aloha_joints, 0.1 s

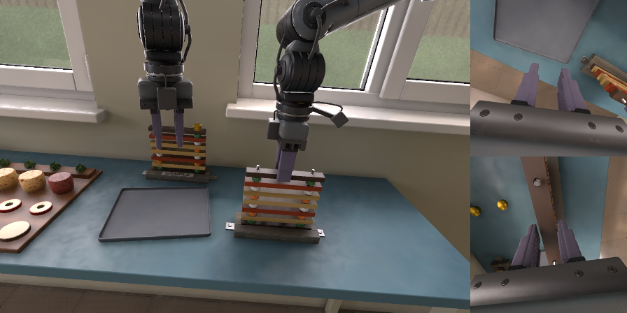R joints 78 4 -117 108 -67 -19 103, 277 6 169, 0 0 -100, -100 0 0, 29. L joints 72 60 -103 134 -75 -26 0, 276 252 223, 0 0 -100, 32 -95 0, 30. Torso joints 556. Base. Camera -188 110 429, 89 0 -45, 4 -100 6
[1.258, 1.046, -1.794, 2.333, -1.307, -0.447, -0.004, 0.32, 1.369, 0.064, -2.043, 1.887, -1.161, -0.334, 1.799, 0.31, 0.556, 0.000, 0.000, 0.000]

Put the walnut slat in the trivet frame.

[1.258, 1.045, -1.794, 2.333, -1.307, -0.447, -0.003, 0.32, 1.369, 0.059, -2.044, 1.889, -1.164, -0.344, 1.808, 0.38, 0.556, 0.000, 0.000, 0.000]
